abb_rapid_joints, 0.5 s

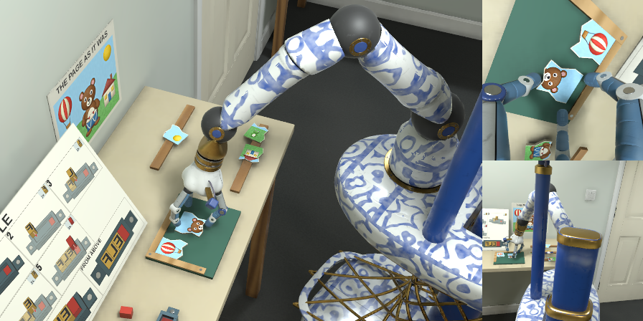R joints -52 39 -5 101 22 28 9, 392 424 39, 6 26 -96, 92 35 16, 67, tips 0 -41 146, 36 21 147, -36 20 146. Torso joints 502. Camera -217 1093 1164, 41 -56 -72, -78 -63 5
MoveAbsJ [-52.5,38.8,-5.2,100.6,22.3,28.5,8.7], vmax, fine, tool0;
g_MoveTo 66.9;
Set_thumb [0.0,-41.5,146.5];
Set_index [36.0,20.8,146.8];
Set_middle [-35.9,20.4,146.4];
Set_torso [502.0];

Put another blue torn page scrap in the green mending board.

MoveAbsJ [-30.9,36.0,17.2,114.0,36.3,8.1,-7.1], vmax, fine, tool0;
g_MoveTo 52.9;
Set_thumb [0.0,-35.2,145.5];
Set_index [29.1,16.6,145.9];
Set_middle [-29.9,17.5,146.5];
